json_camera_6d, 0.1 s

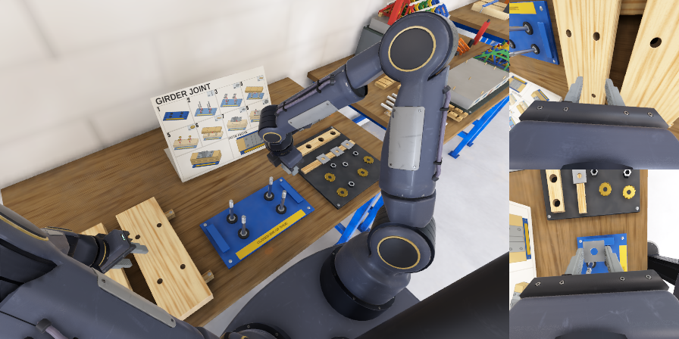R 105 -10 826, 27 43 86, 60 62 -50, 39. L -299 217 676, 25 33 91, -77 64 -2, 42. Base. Camera 760, 3 -65 -76
{"right": {"position": [0.105, -0.010, 0.826], "rotation": [0.753, -0.652, 0.090, 0.599, 0.622, -0.505], "gripper": 0.039}, "left": {"position": [-0.299, 0.217, 0.676], "rotation": [0.588, 0.695, -0.413, -0.770, 0.637, -0.025], "gripper": 0.042}, "base": [0.000, 0.000, 0.000]}

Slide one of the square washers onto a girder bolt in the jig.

{"right": {"position": [0.061, 0.028, 0.793], "rotation": [0.754, -0.650, 0.093, 0.598, 0.620, -0.508], "gripper": 0.000}, "left": {"position": [-0.299, 0.217, 0.675], "rotation": [0.588, 0.695, -0.413, -0.770, 0.637, -0.025], "gripper": 0.042}, "base": [0.000, 0.000, 0.000]}
